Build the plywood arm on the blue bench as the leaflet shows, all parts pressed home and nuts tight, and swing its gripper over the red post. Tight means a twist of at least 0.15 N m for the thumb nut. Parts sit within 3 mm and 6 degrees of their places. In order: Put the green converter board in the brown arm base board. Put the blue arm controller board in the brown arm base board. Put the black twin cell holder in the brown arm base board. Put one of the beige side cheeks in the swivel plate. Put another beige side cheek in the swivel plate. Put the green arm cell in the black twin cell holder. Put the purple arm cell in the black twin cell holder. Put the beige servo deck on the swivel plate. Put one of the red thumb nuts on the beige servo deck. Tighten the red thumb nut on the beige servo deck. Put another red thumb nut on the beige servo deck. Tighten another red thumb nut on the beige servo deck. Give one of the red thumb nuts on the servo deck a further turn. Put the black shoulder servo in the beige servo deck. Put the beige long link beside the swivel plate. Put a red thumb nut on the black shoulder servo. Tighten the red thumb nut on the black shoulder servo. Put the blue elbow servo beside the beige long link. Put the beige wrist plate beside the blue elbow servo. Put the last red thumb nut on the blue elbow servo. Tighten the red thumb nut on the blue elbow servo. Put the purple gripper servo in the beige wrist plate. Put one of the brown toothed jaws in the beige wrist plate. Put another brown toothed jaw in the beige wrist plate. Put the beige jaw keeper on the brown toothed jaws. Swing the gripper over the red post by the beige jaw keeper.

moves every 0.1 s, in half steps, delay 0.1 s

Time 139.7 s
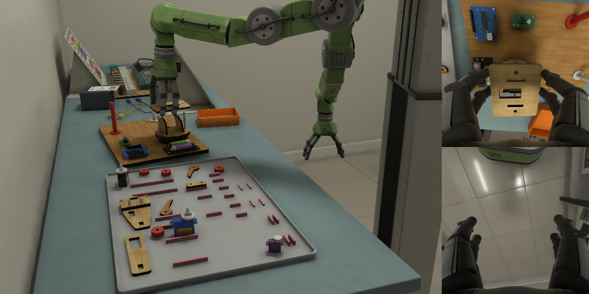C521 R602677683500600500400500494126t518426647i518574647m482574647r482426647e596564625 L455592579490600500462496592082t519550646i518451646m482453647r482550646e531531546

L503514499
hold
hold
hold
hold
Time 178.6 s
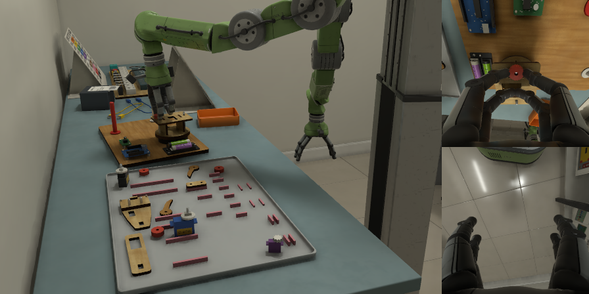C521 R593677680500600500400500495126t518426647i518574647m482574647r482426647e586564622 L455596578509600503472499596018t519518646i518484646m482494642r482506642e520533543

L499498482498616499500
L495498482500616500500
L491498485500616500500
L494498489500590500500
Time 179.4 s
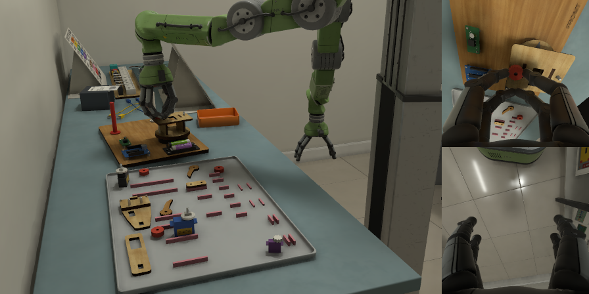C521 R593677680500600500400500495126t518426647i518574647m482574647r482426647e586564622 L453596574505600492583500555018t519518646i518483646m482494642r482506642e519527545

L503500499t500497499i500505498m500502499r500498499
Lt500501500i500499500m500499500r500501500
L503498497502496501500t500501500i500499500m500499500
L504496500500476500500t500502500i500499500m500498500r500502500
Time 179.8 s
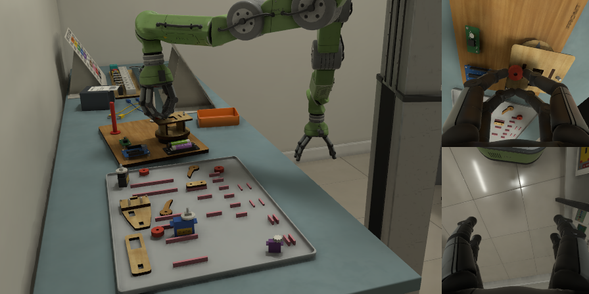C521 R593677680500600500400500495126t518426647i518574647m482574647r482426647e586564622 L453596574505600492583500556021t519518646i518481647m482493643r482507643e519527545

L507492503500450500500t500503500i500499500m500498500r500502500
L509492509500420500500t500506500i500495500m500492501r500508501
L511496509500398500500t500506500i500494500m500487503r500513503
L510498513500386500500t500503500m500487503r500513503
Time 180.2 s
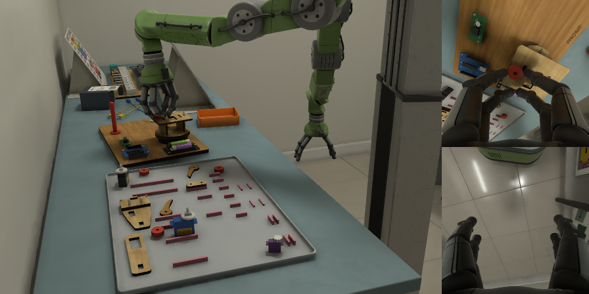C521 R593677680500600500400500495126t518426647i518574647m482574647r482426647e586564622 L454595575508600494559500580027t519522647i518479647m482490643r482510643e519528545

L505498513500384500500i500498500m500490503r500510503
L501498513500384500500m500494502
L498498514502384501500r500504501
L495498511502384501500m500498500
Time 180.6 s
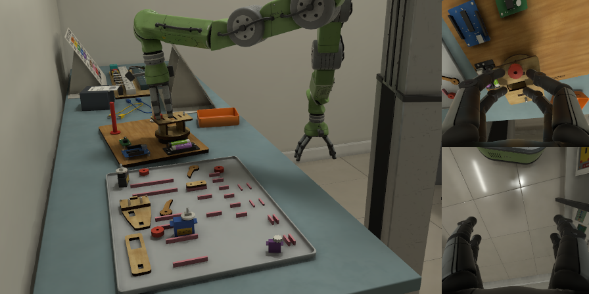C521 R593677680500600500400500495126t518426647i518574647m482574647r482426647e586564622 L455595578510600502480500598035t519525647i518475647m482477646r482523646e519531544

L491500509500384500500
L490498509500384500500m500499500
L489498506500384500500
L488500501499384502500
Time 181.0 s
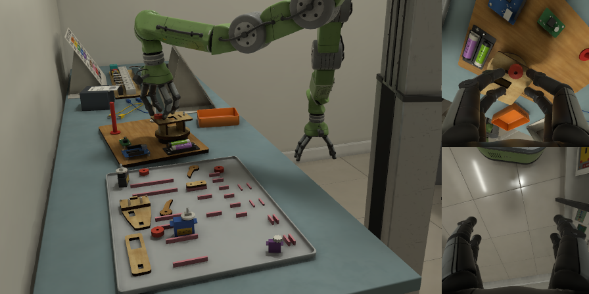C521 R593677680500600500400500495126t518426647i518574647m482574647r482426647e586564622 L453595581504600509413500549035t519525647i518475647m482475646r482525647e520535543

L486498498499384502500
L486498496502384501500
L486498492502384501500
L490500489500384500500
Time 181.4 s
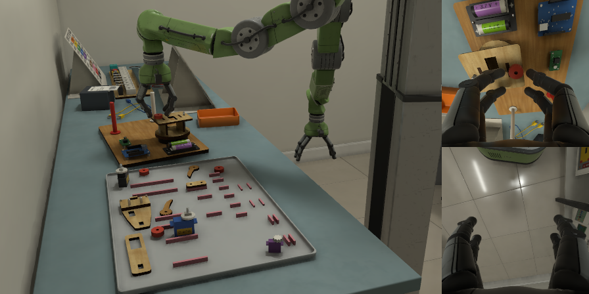C521 R593677680500600500400500495126t518426647i518574647m482574647r482426647e586564622 L449595582496600509406499467035t519525647i518475647m482475647r482525647e522538543

L490498487500384500500
L493498486500384500500
L497498483500384500500
L499498482499384502500
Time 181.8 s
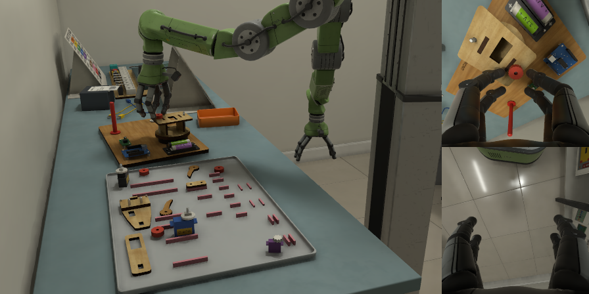C521 R593677680500600500400500495126t518426647i518574647m482574647r482426647e586564622 L447595579491600503463499407034t519525647i518475647m482475647r482525647e522539543

L504500482499384502500
L507498484500384500500
L510498483502384501500
L511500485500384500500
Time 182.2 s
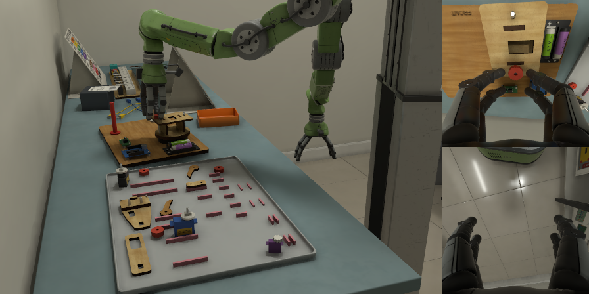C521 R593677680500600500400500495126t518426647i518574647m482574647r482426647e586564622 L447595576491599495545499411034t519525647i518475647m482475647r482525647e522539544

L515504487500384500500
L517502492499384502500
L518502495500392500500
L511500496500432500500
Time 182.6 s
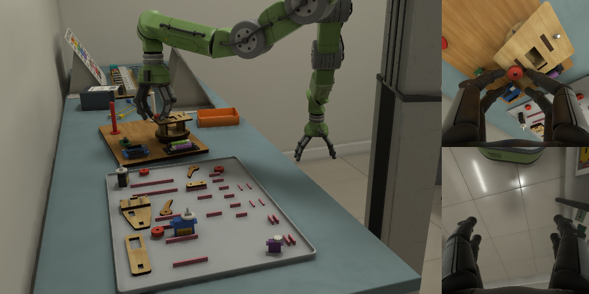C521 R593677680500600500400500495126t518426647i518574647m482574647r482426647e586564622 L450596573498599490597500475034t519525647i518475647m482475647r482525647e521539545

L505500498500474500500
L503500497
hold
hold
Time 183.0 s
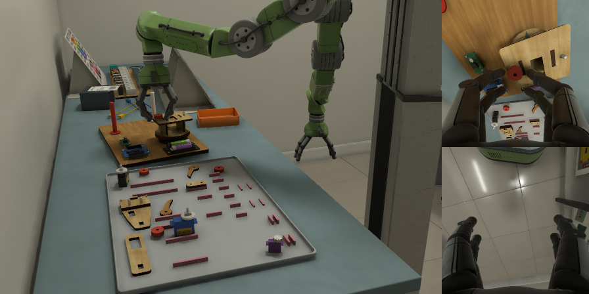C521 R593677680500600500400500495126t518426647i518574647m482574647r482426647e586564622 L451596573501599490600500506034t519525647i518475647m482475647r482525647e520538545

hold
Lt500495500i500506500m500505500r500495500
Lt500490500
Lt500495500i500506500m500505500r500495500
Lt500495500i500506500m500505500r500495500
